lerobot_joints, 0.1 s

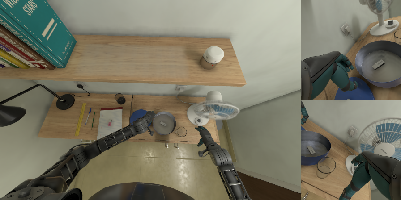R joints -51 29 8 128 14 -41 18, 273 -335 176, -1 0 -100, 100 0 -1, 96, tips 15 -12 123, 21 106 124, 4 106 125, -13 107 122. L joints 8 25 -59 104 -3 -56 41, 379 16 133, 0 1 -100, -90 43 0, 40, tips 15 -20 124, 24 -74 125, 6 -75 125, -10 -40 66. Torso joints 607. Base. Head 5 68. Camera 217 5 946, 37 3 -93, 9 -100 0
{"right_j1.pos": -51.0, "right_j2.pos": 29.2, "right_j3.pos": 7.8, "right_j4.pos": 128.4, "right_j5.pos": 13.7, "right_j6.pos": -41.4, "right_j7.pos": 18.5, "right_grip.pos": 100, "right_thumb_x.pos": 14.9, "right_thumb_y.pos": -12.0, "right_thumb_z.pos": 123.1, "right_index_x.pos": 21.1, "right_index_y.pos": 105.7, "right_index_z.pos": 124.2, "right_middle_x.pos": 3.9, "right_middle_y.pos": 106.3, "right_middle_z.pos": 125.3, "right_ring_x.pos": -12.6, "right_ring_y.pos": 106.7, "right_ring_z.pos": 121.6, "left_j1.pos": 8.2, "left_j2.pos": 25.4, "left_j3.pos": -58.5, "left_j4.pos": 103.5, "left_j5.pos": -3.2, "left_j6.pos": -56.2, "left_j7.pos": 40.7, "left_grip.pos": 41, "left_thumb_x.pos": 15.3, "left_thumb_y.pos": -19.8, "left_thumb_z.pos": 123.9, "left_index_x.pos": 23.6, "left_index_y.pos": -74.4, "left_index_z.pos": 125.2, "left_middle_x.pos": 6.1, "left_middle_y.pos": -74.6, "left_middle_z.pos": 125.0, "left_ring_x.pos": -10.0, "left_ring_y.pos": -40.3, "left_ring_z.pos": 65.7, "t1.pos": 607.3, "forward.pos": 0.0, "left.pos": 0.0, "turn_left.pos": 0.0, "pan.pos": 5.0, "tilt.pos": 67.9}

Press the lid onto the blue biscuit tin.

{"right_j1.pos": -51.0, "right_j2.pos": 29.1, "right_j3.pos": 7.8, "right_j4.pos": 128.4, "right_j5.pos": 13.6, "right_j6.pos": -41.5, "right_j7.pos": 18.5, "right_grip.pos": 100, "right_thumb_x.pos": 14.9, "right_thumb_y.pos": -12.0, "right_thumb_z.pos": 123.1, "right_index_x.pos": 21.1, "right_index_y.pos": 105.6, "right_index_z.pos": 124.2, "right_middle_x.pos": 3.9, "right_middle_y.pos": 106.3, "right_middle_z.pos": 125.3, "right_ring_x.pos": -12.6, "right_ring_y.pos": 106.7, "right_ring_z.pos": 121.6, "left_j1.pos": 7.3, "left_j2.pos": 32.7, "left_j3.pos": -56.4, "left_j4.pos": 105.9, "left_j5.pos": 0.9, "left_j6.pos": -52.1, "left_j7.pos": 39.8, "left_grip.pos": 42, "left_thumb_x.pos": 15.5, "left_thumb_y.pos": -19.5, "left_thumb_z.pos": 124.0, "left_index_x.pos": 23.6, "left_index_y.pos": -74.9, "left_index_z.pos": 125.1, "left_middle_x.pos": 6.1, "left_middle_y.pos": -75.0, "left_middle_z.pos": 125.3, "left_ring_x.pos": -10.0, "left_ring_y.pos": -40.2, "left_ring_z.pos": 65.8, "t1.pos": 607.6, "forward.pos": 0.0, "left.pos": 0.0, "turn_left.pos": 0.0, "pan.pos": 4.9, "tilt.pos": 67.9}
